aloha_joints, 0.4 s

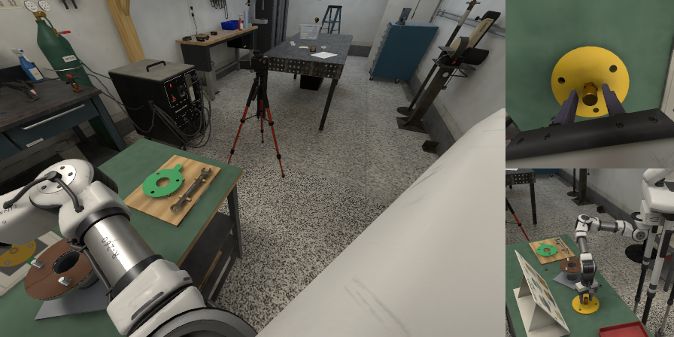R joints -6 101 -99 100 -81 79 -18, 536 423 35, 0 0 -100, 85 53 0, 45. Torso joints 678. Base. Camera 237 -49 574, 59 -43 -68, -59 -81 0
[-0.102, 1.758, -1.729, 1.744, -1.406, 1.384, -0.309, 0.40, 0.678, 0.000, 0.000, 0.000]

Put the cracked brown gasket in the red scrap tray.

[-0.095, 1.793, -1.689, 1.741, -1.363, 1.419, -0.317, 0.40, 0.678, 0.000, 0.000, 0.000]
